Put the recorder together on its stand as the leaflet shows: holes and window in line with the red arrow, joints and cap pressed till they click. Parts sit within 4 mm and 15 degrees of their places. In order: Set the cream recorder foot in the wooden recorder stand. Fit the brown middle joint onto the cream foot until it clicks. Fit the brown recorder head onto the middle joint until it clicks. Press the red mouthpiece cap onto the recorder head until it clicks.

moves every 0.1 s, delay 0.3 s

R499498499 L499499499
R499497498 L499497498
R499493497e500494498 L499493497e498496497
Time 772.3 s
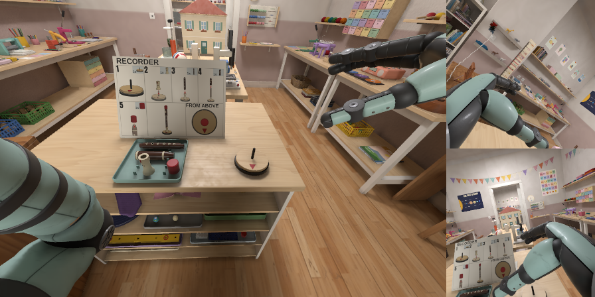C540 R530513291423542548538470588080t513490603i518589604m503590605e625518238 L426501299481498598598506519080t513510603i518411604m503411605e442574278 E492519

R500488496501500500500e500486494 L499488496501500500500e496492493
R500483496e500479491 L499483495e495489490
R499480496e499474490 L500481496e494486488
R499478497e499470489 L500478498e494483487
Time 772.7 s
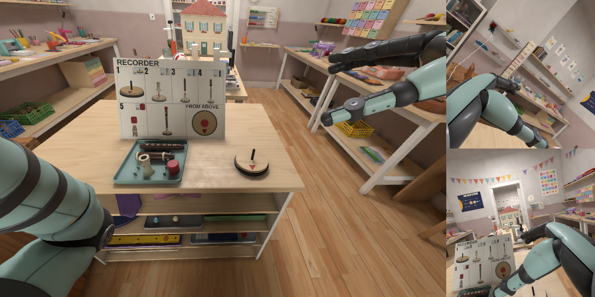C539 R530513292423542548538470587080t513490603i518589604m503590605e625518238 L426502300481498598598506520080t513510603i518411604m503411605e442574278 E492519

R499474498e498467487 L499474498e495479487
R500473499e498466487 L499473498e496478488
R500475499501500500500e498467487 L499475499e495480487
R499476499e497466488 L499477499e495481487
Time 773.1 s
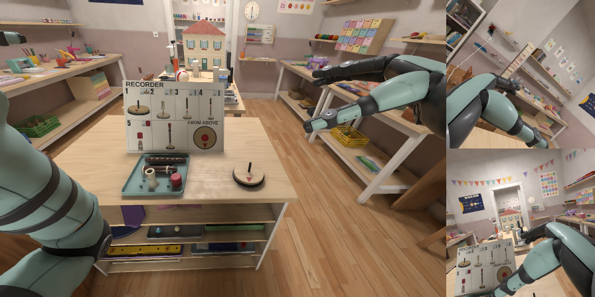C535 R529516299423542548538470588080t513490603i518589604m503590605e624519241 L425504306480497598598506520080t513510603i518411604m503411605e439578281 E492519

R499477499e496467488 L499478499e495482487
R499478499e496467489 L499479499e495482488
R500479499e496468489 L499479499e495481488
R500478499e496468489 L499478499e495480489
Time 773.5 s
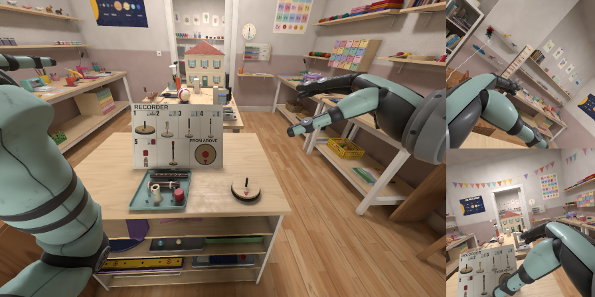C532 R528519307422541548537469587080t513490603i518589604m503590605e622518243 L423507314480497598598506520080t513510603i518411604m503411605e437581283 E492519

R499478498e495468490 L499479499e496481489
R499480499e495469491 L499480499e496482489
R499479499e495468491 L499479499e496481490
R500479499e495468491 L499480499e496481490
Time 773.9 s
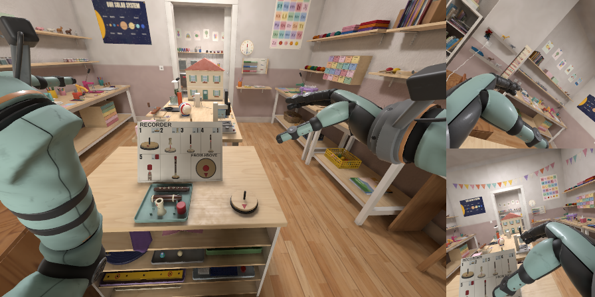C529 R526522314422541548537469588080t513490603i518589604m503590605e620516246 L422511321480497598598506520080t513510603i518411604m503411605e434585285 E492519

R500478499e494468491 L499479499e497480490
R499477499e494468492 L499478499e497479491
R499477499e494469492 L499477499e497478492
R500479499e494471493 L499479499e497480492
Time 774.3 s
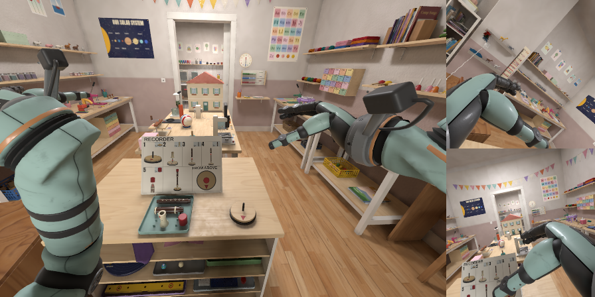C527 R526524320422541547537469588080t513490603i518589604m503590605e618516248 L421513326480498598598506520080t513510603i518411604m503411605e432588287 E492519

R500480499e495472494 L499481499e497481492
R499479499e494471495 L499479499e498480493
R499479499499500500500e494471495 L499479500e498479493
R499478499e494472495 L499479500e498479494
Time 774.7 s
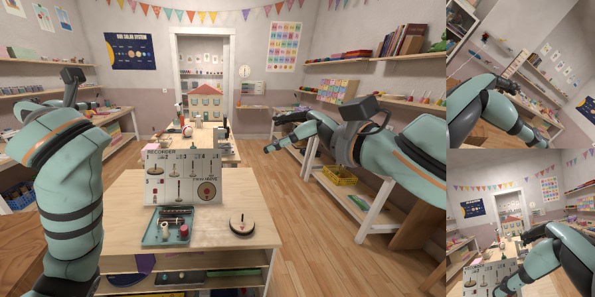C524 R525526325422542547537469588080t513490603i518589604m503590605e615514250 L421515332480498598598506521080t513510603i518411604m503411605e430589289 E492519

R500479499e495474496 L499480499e498480494
R500480500e495474497 L499480499e498480494
R499479500e495474497 L499479499e498479495
R499479499e496475498 L499480499e498480495
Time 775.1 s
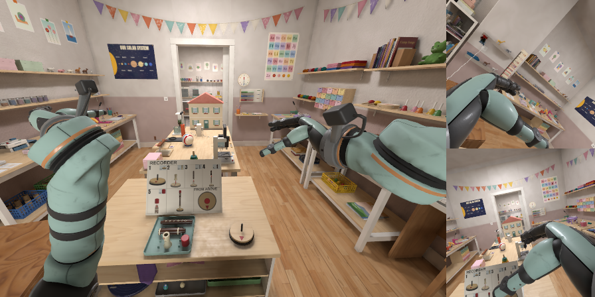C522 R524528330422542547537470588080t513490603i518589604m503590605e612510252 L420517337480498598598506521080t513510603i518411604m503411605e429590290 E492519

R499479499e496475498 L499480499e498480495
R499481499e496475499 L499481499e498480495
R500485499e497477500 L499485500e497483494
R500488499e498482501 L500489500e498488495
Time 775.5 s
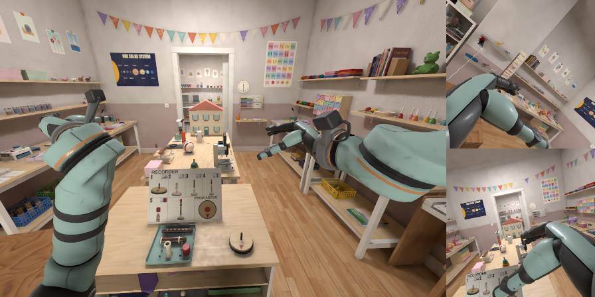C521 R524529334422542547537470588080t513490603i518589604m503590605e610511253 L419518340480498598598506521080t513510603i518411604m503411605e428591292 E492519

R499493499e498490501 L500493499499500500500e499493498
R499497499e498497500 L499497499
Re499500500
hold
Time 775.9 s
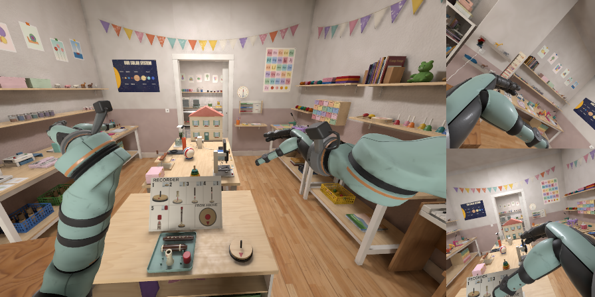C520 R523532337422542547537470588080t513490603i518589604m503590605e609510256 L419521343480498598598506521080t513510603i518411604m503411605e426593292 E492519

hold
hold
B501500501
B508502506
B519505514
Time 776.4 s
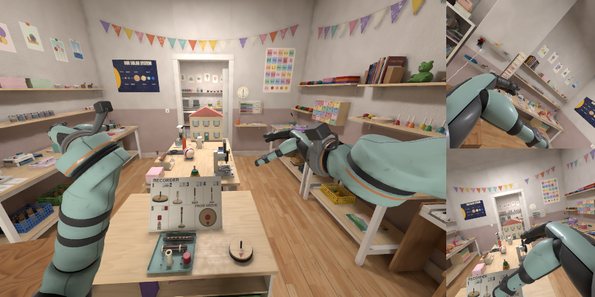C520 R523532337422542547537470588080t513490603i518589604m503590605e609509255 L419521343479499598598506521080t513510603i518411604m503411605e426592291 E492519

R497500504499500499500 B532508524
B543510532
B551512538
R496500507 B556514543
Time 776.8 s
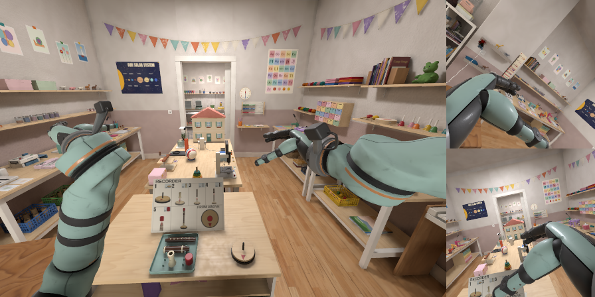C519 R523532337422541547537470588080t513490603i518589604m503590605e607509259 L419520344479498598598506521080t513510603i518411604m503411605e425592294 E492519

B558515544
B556515543
B551514539
B545511534
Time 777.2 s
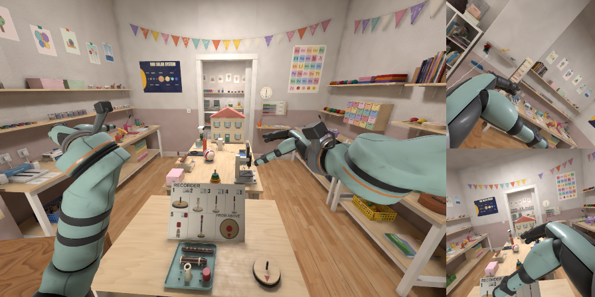C520 R523533337423543547537471588080t513490603i518589604m503590605e607508255 L418521344479499598598506521080t513510603i518411604m503411605e425592291 E492519

B535508526
B523506517
B510503508
hold
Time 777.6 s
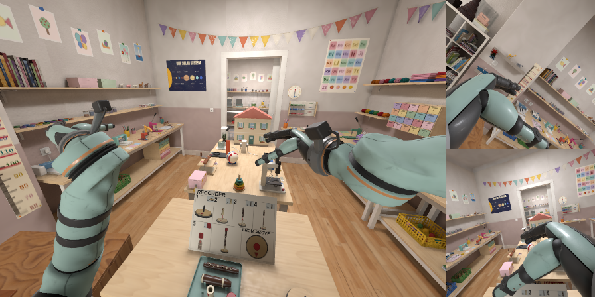C520 R523532336423543547537470588080t513490603i518589604m503590605e609509255 L419521342480499598598506521080t513510603i518411604m503411605e426592291 E492519

hold
hold
hold
hold
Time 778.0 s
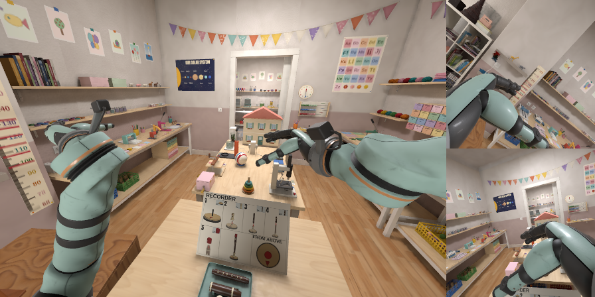C520 R523532335423543547537471588080t513490603i518589604m503590605e610509253 L419521342480499598598506521080t513510603i518411604m503411605e427592289 E492519

hold
hold
hold
hold
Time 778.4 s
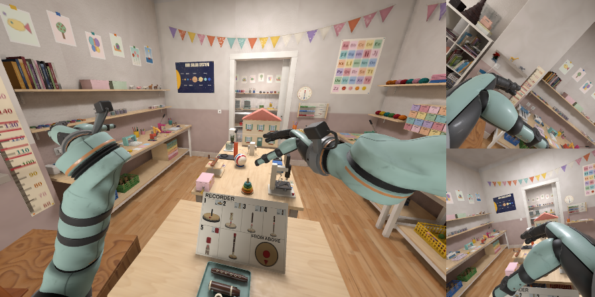C520 R523532337423543547537471588080t513490603i518589604m503590605e608509256 L419521344479499598598506521080t513510603i518411604m503411605e426592291 E492519

E499501
E488516
E466545
E441577
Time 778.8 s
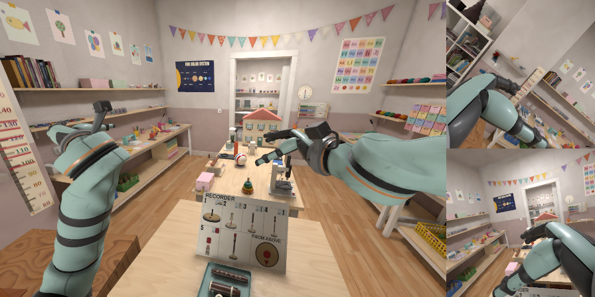C520 R523532336423543547537470588080t513490603i518589604m503590605e608509255 L419521343479498598598506521080t513510603i518411604m503411605e426592292 E492519

L499499499 E424599
E421603
E434587
E458555
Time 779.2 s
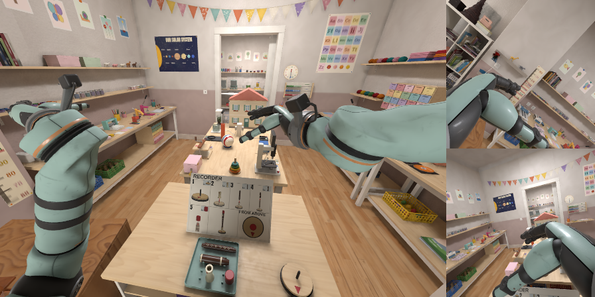C532 R505527340416543534522470593080t513490603i518589604m503590605e602504273 L401516330464499593593506536080t513510603i518411604m503411605e417587280 E483531

hold
hold
hold
hold
